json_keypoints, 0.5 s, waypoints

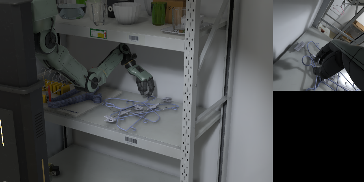R 733 -166 75, 8 -4 -100, -17 -98 2, 20, tips 20 37 148, 31 76 149, 8 77 149, -13 48 79. Base. Camera -1274 -1101 901, 84 41 -35, 44 -90 -1
{"arm": {"points": [723.9, -162.0, 195.0, 736.6, -146.9, 74.9, 729.6, -186.1, 75.9], "thumb": [19.8, 37.4, 148.1], "index": [30.5, 75.8, 149.4], "middle": [8.0, 76.8, 149.5], "ring": [-13.4, 48.2, 78.6]}, "base": [0.0, 0.0, 0.000]}

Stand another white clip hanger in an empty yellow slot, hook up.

{"arm": {"points": [716.9, -243.7, 192.3, 731.7, -219.1, 73.7, 719.8, -261.6, 71.7], "thumb": [19.4, 34.0, 148.8], "index": [30.5, 77.2, 149.8], "middle": [7.9, 77.2, 149.9], "ring": [-13.4, 48.2, 80.3]}}
